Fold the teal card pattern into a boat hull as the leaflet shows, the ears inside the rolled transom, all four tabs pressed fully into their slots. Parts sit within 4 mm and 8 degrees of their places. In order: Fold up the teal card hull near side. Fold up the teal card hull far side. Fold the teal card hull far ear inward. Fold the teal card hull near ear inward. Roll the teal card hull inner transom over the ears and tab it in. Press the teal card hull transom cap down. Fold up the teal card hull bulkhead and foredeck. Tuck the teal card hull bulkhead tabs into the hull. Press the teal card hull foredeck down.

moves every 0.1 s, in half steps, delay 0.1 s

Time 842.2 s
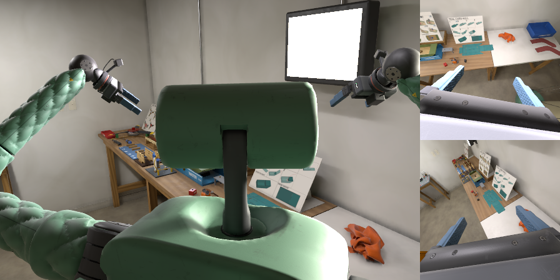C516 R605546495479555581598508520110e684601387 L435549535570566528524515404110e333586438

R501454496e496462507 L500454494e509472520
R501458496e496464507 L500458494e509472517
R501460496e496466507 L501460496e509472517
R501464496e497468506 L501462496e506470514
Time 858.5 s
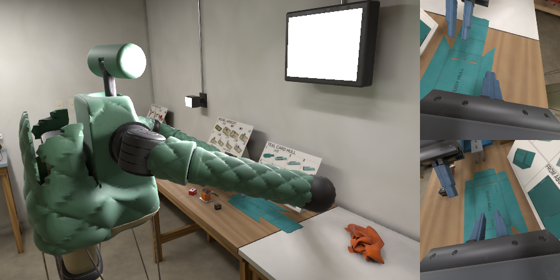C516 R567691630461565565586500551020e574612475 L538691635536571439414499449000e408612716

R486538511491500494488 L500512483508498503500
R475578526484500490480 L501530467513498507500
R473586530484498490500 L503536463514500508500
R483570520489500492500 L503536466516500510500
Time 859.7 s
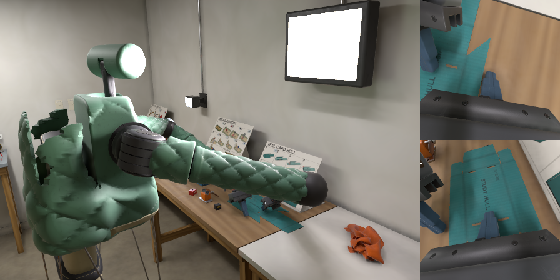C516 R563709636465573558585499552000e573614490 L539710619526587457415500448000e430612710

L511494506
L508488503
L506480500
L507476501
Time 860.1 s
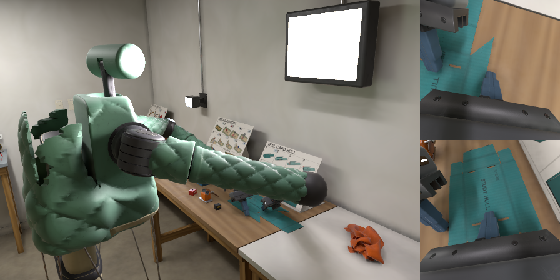C516 R563709636465573558585499552000e573615489 L540709620525587457415499448000e431611710

L510474504
L508476503
L496490496
L484506487
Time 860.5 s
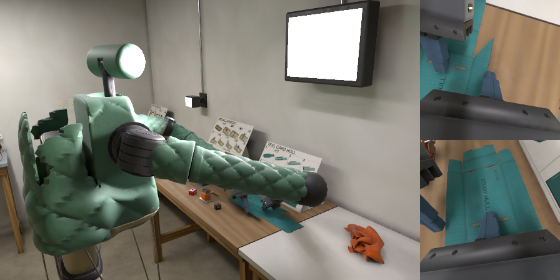C516 R563709636465573558585499552000e573615489 L541706621526587457415499448000e430610710

L484518487
L493522496e510512493
L504514501
R496510496 L510500504
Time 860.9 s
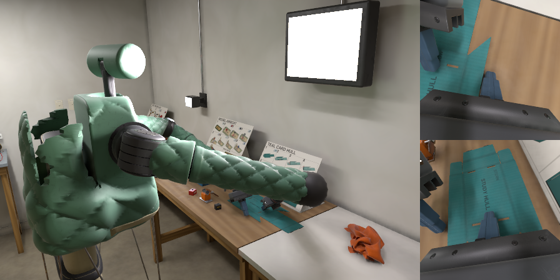C516 R563709636465573558585499552000e573615489 L540710620526587457415500447000e431611710

L508486503
L506476503
L510470504
L513472507
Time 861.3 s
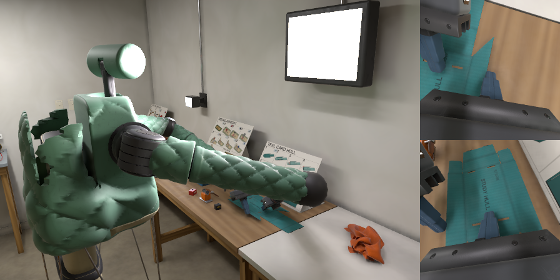C516 R563709636465573558585499552000e573615489 L541707621526587457415500448000e431610710

L517474508
L517478508
L518480510
L520484511
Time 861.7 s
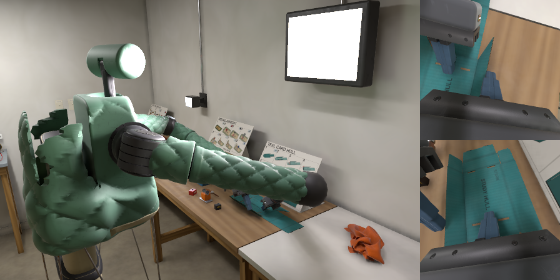C516 R563709636465574558586499552000e573615489 L544703623526587457415499448000e431608710

L527492515
L534500520
L538514521
L540522523
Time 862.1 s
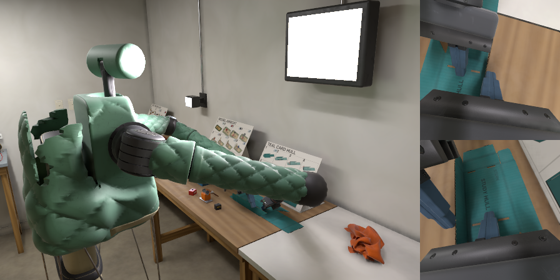C516 R563709636465574558586499552000e573615489 L551703627526587457415500448000e435609709

L523518514e527514484
L507506504
hold
L500494503
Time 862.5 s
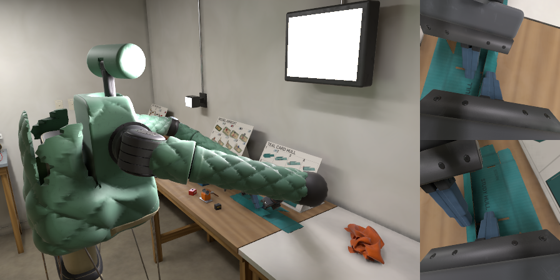C516 R563709636465573558586499552000e573614489 L554705629526586457415500448000e436610708

L506470517
L511444534
L524450538
L538472535
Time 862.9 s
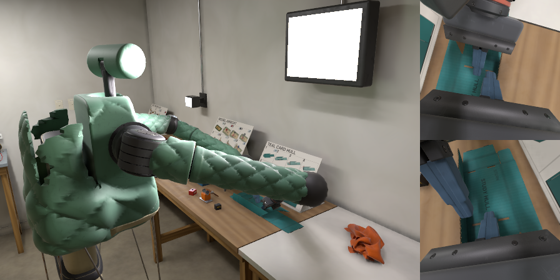C516 R563709636465573558586499552000e573614489 L557698634526587457415500448000e435607709

L560488539
L576494545
L585496548e565516463
L578500546501500499500
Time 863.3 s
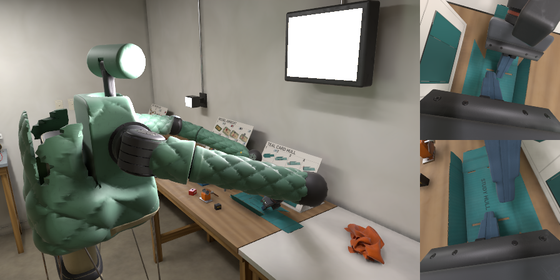C516 R563709636465573558586499552000e573614489 L573696644526587457415499448000e444607705

L568508537503500494500
L550524521507500490500
L534544503513500482500
L524556493515500476500
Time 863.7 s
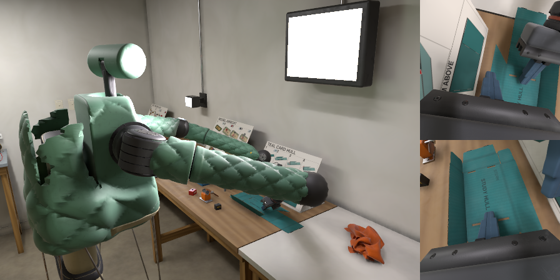C516 R563709636465573558586499552000e573614489 L585701650532586461415508448000e450611700

L511540489511500483500
hold
hold
hold
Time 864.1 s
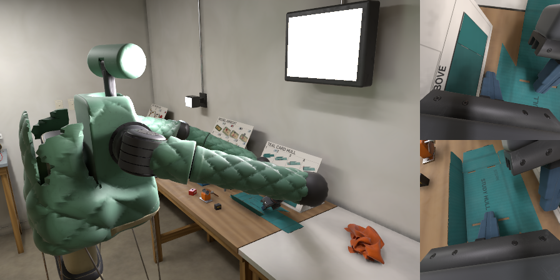C516 R563709636465573558586499552000e573614489 L587707649538585465416517449000e451614699

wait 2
L499498499
hold
L497498500
hold
L499498499
hold
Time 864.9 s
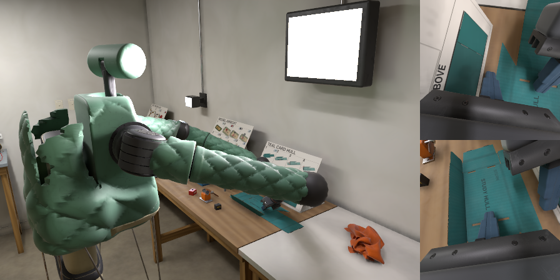C516 R563709636465573558586499552000e573614489 L587707649539585465416517449000e451614699

L499504499
L499516501
L496518499
L487510493
L486498492
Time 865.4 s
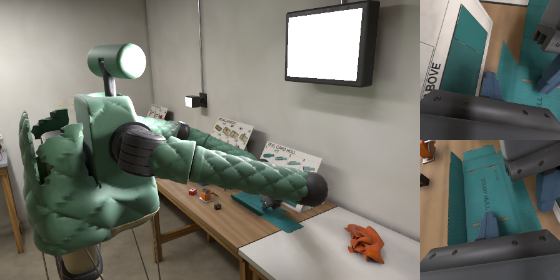C516 R563709636465573558586499552000e573614489 L587710649538585465416517449000e451616698

L489490494
L493482493500500500500
L493480493
L490478493
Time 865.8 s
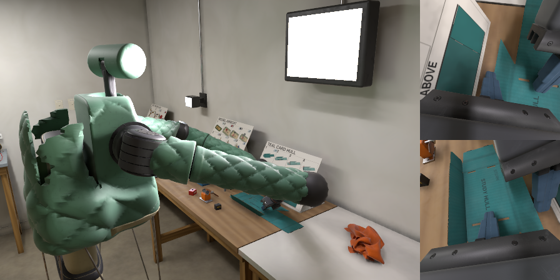C516 R563709636465573558585499552000e573614489 L585708648539585466416518449000e450614699

L487478490e508494497
L494486494
L510498504
L517512508
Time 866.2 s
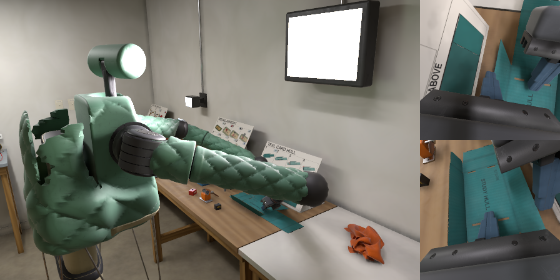C516 R563709636465573558585499552000e573614489 L585705648539585466416518449000e450612700

L510522504
L499522499
L489508494
L486494492499500501500
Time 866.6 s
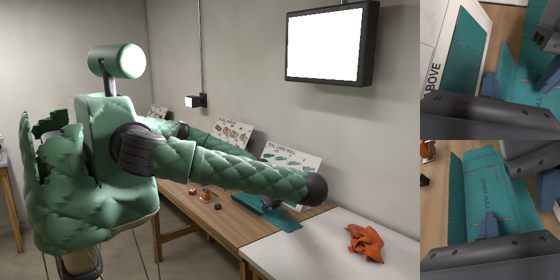C516 R563709636465573558585499552000e573614489 L586710649539585465416517449000e450615699

L490480493496500507500
L489476492493500513500
L487474490492500514500
L484474487492500514500
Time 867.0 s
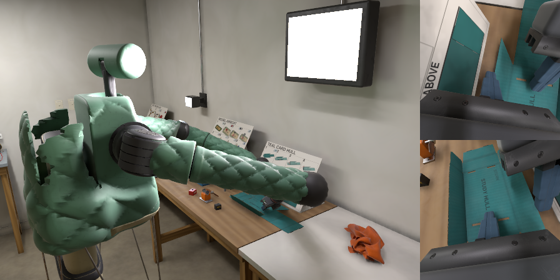C516 R563709636465573558585500552000e573614489 L584706648534586462415510448000e451613699

L482476487492500514500
L480480486493500510500
L480484486
L476488485
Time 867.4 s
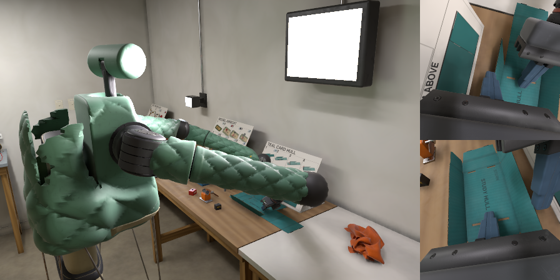C516 R563709636465573558585500552000e573614489 L581702646527587458415501447000e450612700

L469496480499500501500
L462508476
L457522472
L465522476
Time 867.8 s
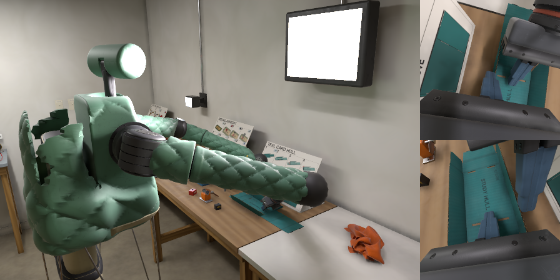C516 R563709636465573558585499552000e573614489 L575702642527586458415501447000e446611703

L482514487
hold
hold
L487484504e503494500
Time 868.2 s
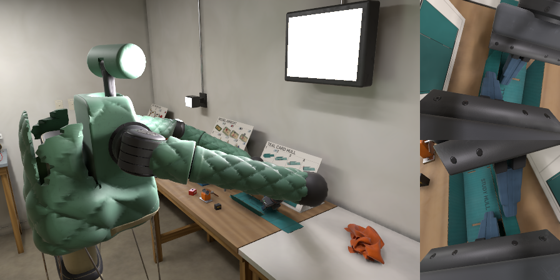C516 R563709636465573558585499552000e573614489 L572705640527586457415501447000e445612703

L469456517
L460446534504500504500
L468460550510502507500
L479482567517502511500
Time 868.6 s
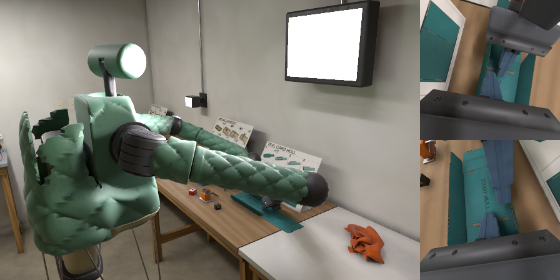C516 R563709636465573558585499552000e573614489 L566697645526588459415501447000e439605708

L482496589526500517500
L482500600530500518500
L483500605530500518500e523466494
L480502602530500518500e528470491
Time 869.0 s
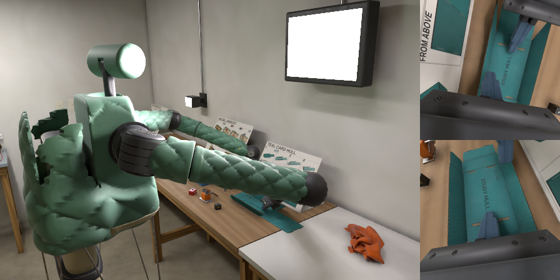C516 R563709636465574558585499552000e573614489 L563696662517595474415501448000e439599709

L482504592528500517500e531478489
Re497508520 L482522575521500513500
L485548552513500507500
L486552528
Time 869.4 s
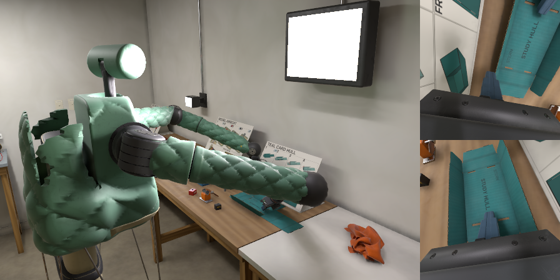C516 R563709636465573558585500552000e573613490 L559701683505600493415500448000e442594708

L493526510
hold
hold
hold
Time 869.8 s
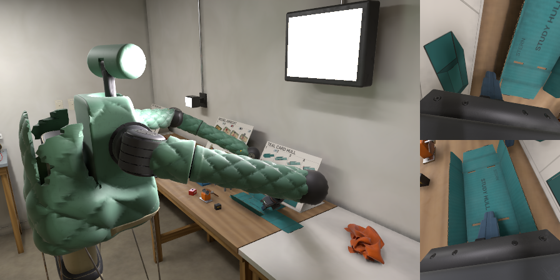C516 R563709636465574558585500552000e574613490 L558706686504600494415501448000e441596708

hold
hold
L500498497
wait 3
L474496480
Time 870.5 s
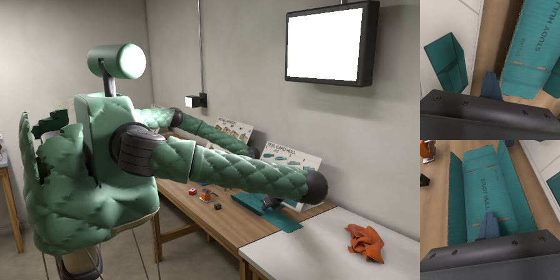C516 R563709636465574558585500552000e574613490 L558706686504600494415501448000e442596708

L452496463
L450496459
L463498460
L477498466
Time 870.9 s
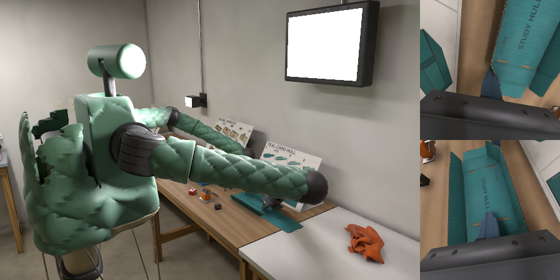C516 R563709636465574558585499552000e574613490 L549706678505600494415501448000e436595711

L490498470
L504498465
L513498462
L511498475
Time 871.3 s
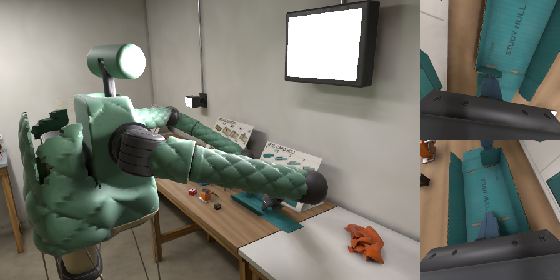C516 R563709636465574558585500552000e574613490 L549706671504600494415501448000e438595710

L501492493
L484470516e497490503
L472448531e475474514
L465454524
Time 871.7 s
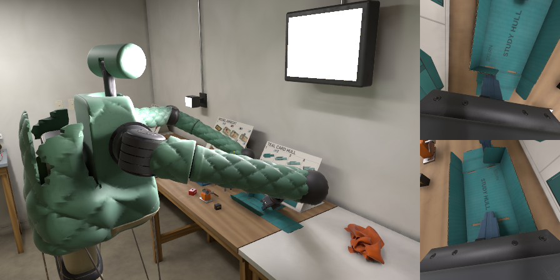C516 R563709636465574558585500552000e573613490 L546701674504600494415501448000e434591712

L462472504
L450486482
L435492463
L422496454
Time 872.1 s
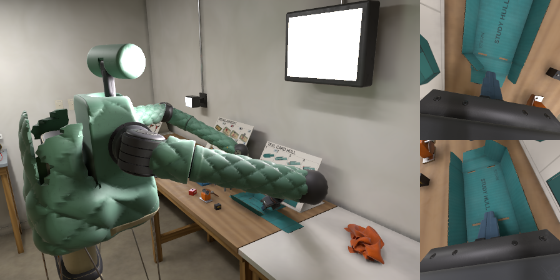C516 R563709636465574558585500552000e574613490 L536697671505600494415501448000e425589716

L422498454e472500509
L435504461
L455514472
L474538483
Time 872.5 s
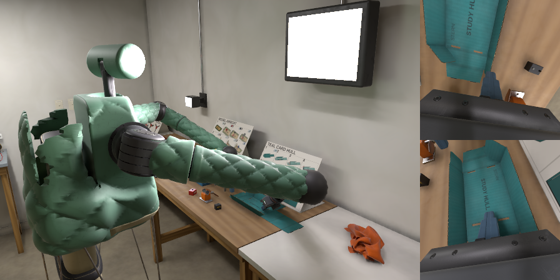C516 R563709636465574558585499552000e573613490 L522698663505600494415501448000e417589718

L494552494
L523538508
L548510522e545508486
L554498522
